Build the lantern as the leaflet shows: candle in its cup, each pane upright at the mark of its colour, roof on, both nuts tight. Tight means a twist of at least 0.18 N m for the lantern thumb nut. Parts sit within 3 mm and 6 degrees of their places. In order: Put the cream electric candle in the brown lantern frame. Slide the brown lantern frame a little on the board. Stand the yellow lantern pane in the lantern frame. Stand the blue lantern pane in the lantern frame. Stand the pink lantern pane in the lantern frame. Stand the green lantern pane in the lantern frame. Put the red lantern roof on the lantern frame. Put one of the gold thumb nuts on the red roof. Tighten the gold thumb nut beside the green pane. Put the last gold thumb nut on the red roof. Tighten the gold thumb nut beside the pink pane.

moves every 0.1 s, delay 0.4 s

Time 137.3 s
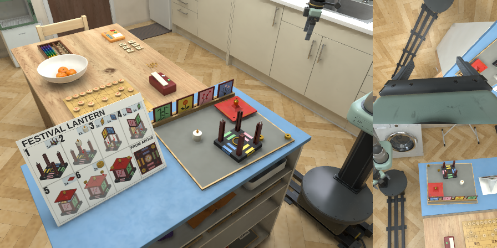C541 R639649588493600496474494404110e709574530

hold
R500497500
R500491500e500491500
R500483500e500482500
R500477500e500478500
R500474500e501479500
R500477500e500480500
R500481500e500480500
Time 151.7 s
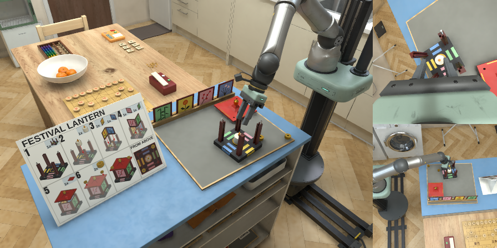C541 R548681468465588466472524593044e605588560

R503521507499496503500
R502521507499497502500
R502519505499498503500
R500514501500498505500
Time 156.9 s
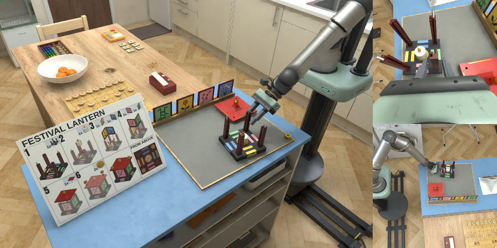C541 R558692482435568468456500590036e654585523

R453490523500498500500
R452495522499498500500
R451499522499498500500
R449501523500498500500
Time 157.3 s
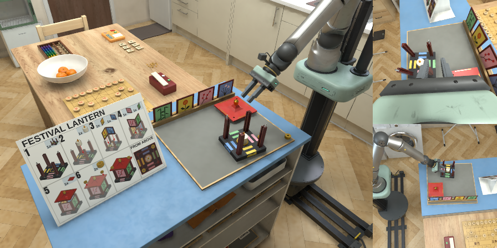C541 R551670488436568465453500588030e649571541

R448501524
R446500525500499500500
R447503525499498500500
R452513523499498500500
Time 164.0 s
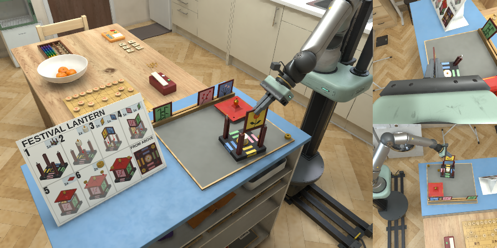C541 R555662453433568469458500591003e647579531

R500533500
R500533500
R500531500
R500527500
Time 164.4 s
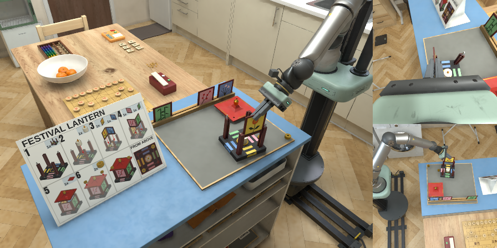C541 R555670453433568469458500591003e647582527

R500519500
R500511500
hold
hold
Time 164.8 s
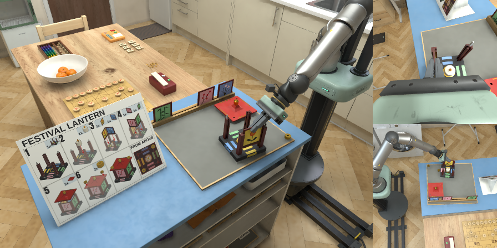C541 R555684453433568469458500591003e650591518

R500501500
hold
R500501500500500500513
hold
hold
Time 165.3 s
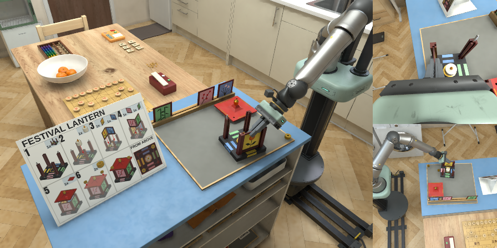C541 R555688453433568469458500591003e652595515

hold
hold
hold
R502481501
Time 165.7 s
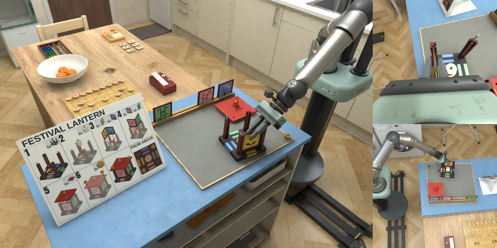C541 R555689453433568469458500591016e652595515

R503465507501499500515
R500471529501498499500
R496488550501498498500
R493497560501498499500
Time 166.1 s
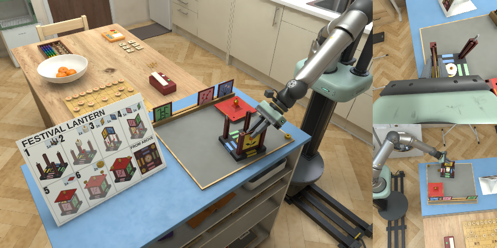C541 R555688453433568469458500591016e652595515

R493501562501497499500
R493504562e503489512
R492504563500498499500e500492510
R493503562501497498500e494492512
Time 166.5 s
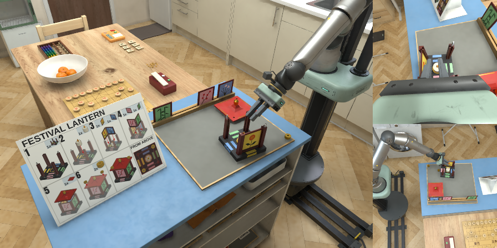C541 R554678468435569468455500590016e651583526

R491503563501498498500e488491515
R492504563501498499500e484492516
R493503561501498499500e482493517
R493503559500498499500e480495517
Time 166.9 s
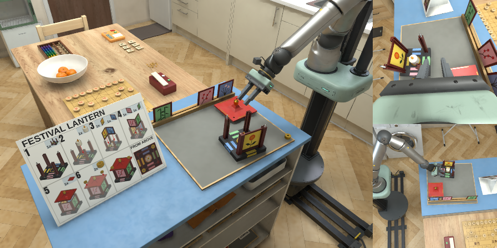C541 R551679496438570466452500587031e653577531

R493503556500498499500e479497516
R494504547501498499500e481499513
R495505536501498499500e483502509
R497508523e486505502
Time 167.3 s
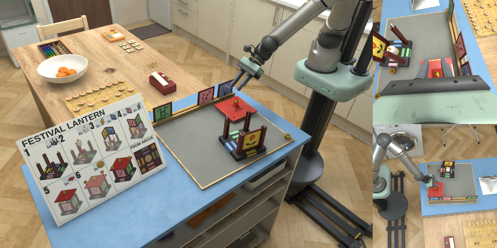C541 R547680524440572464449500586031e647574538

R498509512
R499506504
hold
hold
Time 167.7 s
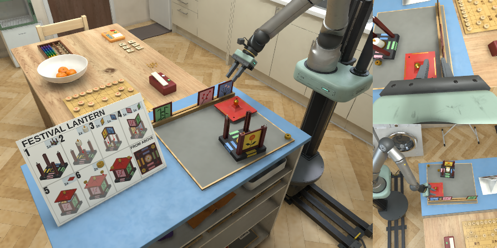C541 R545682543442573463446500584031e638574544

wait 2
R494505507
R489510514500500500492
R489515511
R493516504
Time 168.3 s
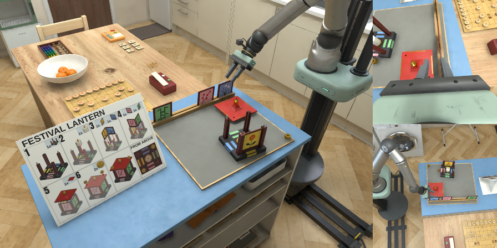C541 R545684545442573463446500584031e635575543

R495515500
R496513499500501500500e492513489
R498508499
hold
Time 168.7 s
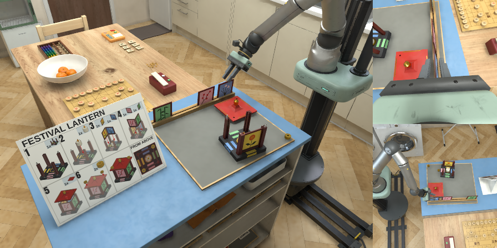C541 R541688549442573463446500584023e629579542

hold
R500500501500500500478
R500500500
hold
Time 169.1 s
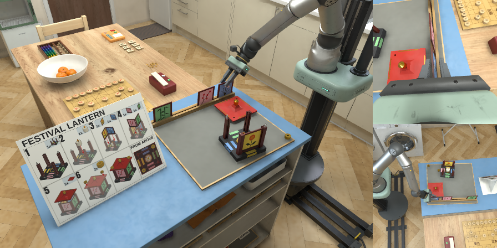C541 R539694548442573463447500585023e626584538

hold
hold
hold
R500484500500499500500
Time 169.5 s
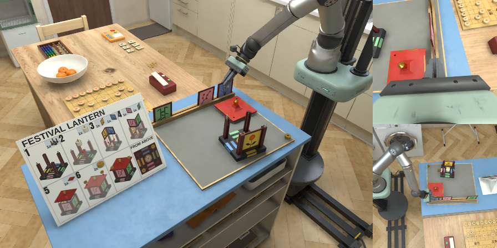C541 R539694548442573463447500585003e625584538

R500467500501497499500
R502455499504490497500e523469529
R502449494506483496500e524472529
R502450483507478495500e520480520
R503457470507475495500e512491506
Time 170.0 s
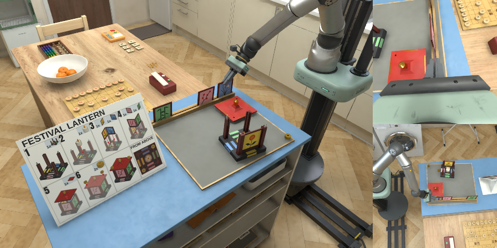C541 R539691548442573463446500584003e627582539

R502471456506475495500
R501482447504476496500
R501489441502476497500
R501492441500477497500
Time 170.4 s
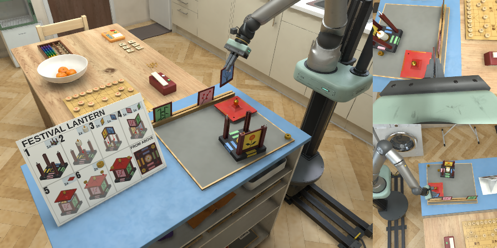C541 R540670545456579457428497569003e637570551

R501493441499478497500
R501493441498479498500
R501493441496479499500
R500492442495479499500
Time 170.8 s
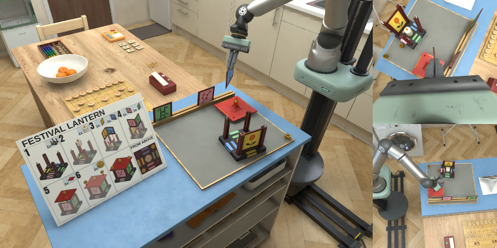C541 R541660523478584451407498538003e636573546

R500492442494479499500
R501492442493479499500
R500492446492481499500
R499493451492483500500
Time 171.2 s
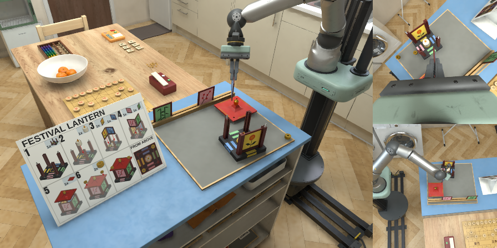C541 R542657496499583445400502505003e628582539

R500499461492487500500
R500505471493491500500
R500509484496495500500
R500510494
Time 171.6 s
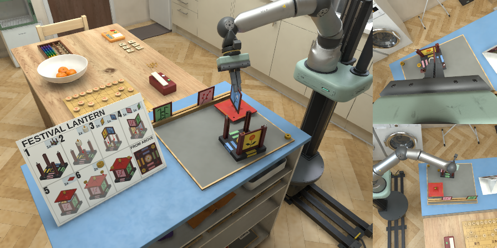C541 R542653471519578441404503473003e616595534

R500506498
R499503500500500500500
hold
hold
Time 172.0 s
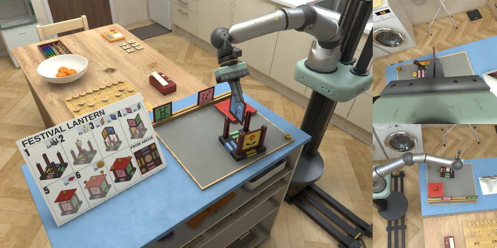C541 R542655458529573438409500458003e607608532

hold
hold
hold
R501509499
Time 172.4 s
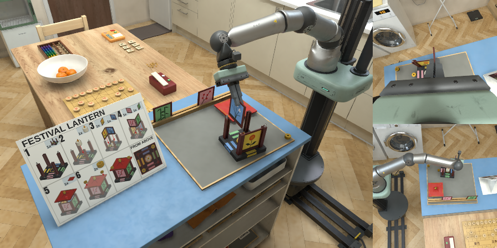C541 R542657457529573438409500458003e607609532

R501517499
R500516499
R499512501
R500516501
R500524500
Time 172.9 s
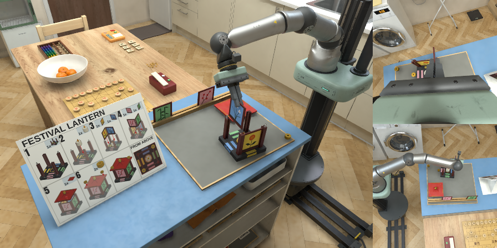C541 R542660457529573438409500458003e607609531

R500532499
R500537500
R500538500
R500535500
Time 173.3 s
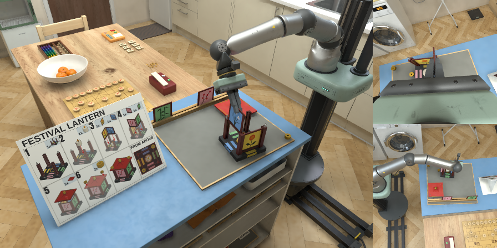C541 R542667457529573438409500458003e607611530

R500525500
R500514500
R500505500
hold
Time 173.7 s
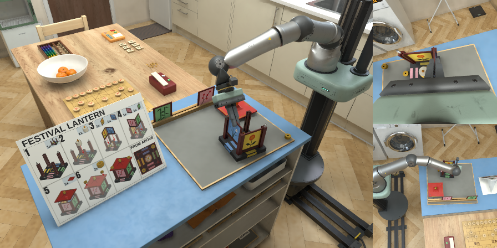C541 R542683457529573438409500458003e606616528

R500500500
hold
R500500500499500500513
hold
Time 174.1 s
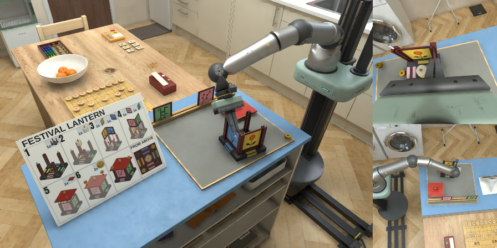C541 R542688457529573438409500458003e605619527

hold
hold
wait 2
R499484501502503500500
R497467505504507501515
